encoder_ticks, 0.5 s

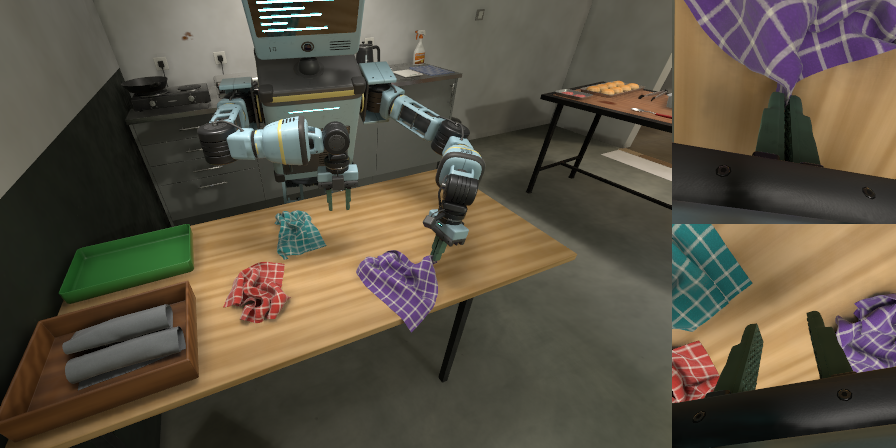R joints 116 11 -89 93 -89 90 -88, 463 16 161, 1 1 -100, 17 99 1, 40. L joints 97 33 -73 63 -98 83 -53, 633 258 60, 3 -17 -98, -99 -17 0, 3. Torso joints 424. Base. Camera 1256 -131 681, -80 14 -59, 20 98 -4
3365,2173,1034,3112,1030,3077,1049,40,3153,2429,1216,2767,932,2993,1443,3,424,0,0,2048

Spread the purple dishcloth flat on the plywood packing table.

3367,2182,1036,3122,1036,3081,1058,40,3152,2429,1216,2765,934,2996,1447,3,424,0,0,2048
